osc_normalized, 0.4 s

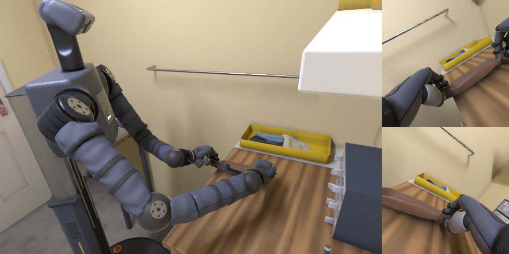R 667 -132 173, 26 44 -86, 66 57 49, 0, tips 15 44 123, 22 55 125, 4 55 125, -12 46 120, -27 50 108. L 513 -3 173, 50 17 -85, -65 -58 -49, 0, tips 15 -46 122, 22 -57 125, 4 -54 125, -12 -55 120, -28 -61 109. Base. Camera 324 -817 768, 11 89 -44, 98 -16 -8

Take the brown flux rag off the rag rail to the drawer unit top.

[-0.062, -0.071, -0.068, 0.039, -0.045, -0.016, 1.00, 0.000, 0.000, 0.000, 0.000, 0.000, 0.000, 0.000, 0.000, 0.000, 0.000, 0.000, 0.000, 0.000, 0.000, 0.000, -0.057, -0.072, -0.068, 0.032, -0.043, 0.010, 0.99, 0.000, 0.000, 0.000, 0.000, 0.000, 0.000, 0.000, 0.000, 0.000, 0.000, 0.000, 0.000, 0.000, 0.000, 0.000, 0.000, 0.000, 0.000]
